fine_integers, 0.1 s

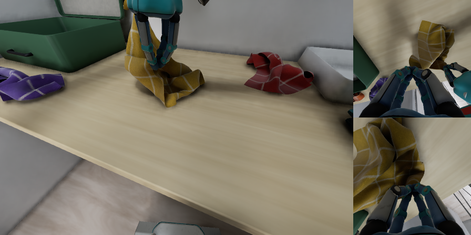R 425 64 900, 2 8 -100, -93 38 1, 0, tips 0 -5 122, 5 0 123, 0 7 127, -7 0 127. L 561 146 1010, 0 0 -100, 13 -99 0, 0, tips 0 5 125, 4 0 124, 0 -5 121, -9 0 124. Base. Head 4 44. Camera 159 6 998, 72 5 -70, 7 -100 0
42518,6411,90034,-17160,25518,815,0,0,-482,12223,545,0,12346,0,747,12662,-661,0,12747,56083,14583,100989,31330,2069,67,0,0,516,12470,428,0,12445,0,-450,12079,-931,0,12421,0,0,0,682,7689

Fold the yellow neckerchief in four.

42532,6270,90153,-17256,25414,787,0,0,679,11480,-1564,0,10868,0,-1954,10806,2216,0,10886,56042,14577,101058,31272,2272,126,0,0,-2669,9820,-3327,0,8529,0,2749,9142,2976,0,8697,0,0,-1,692,7679
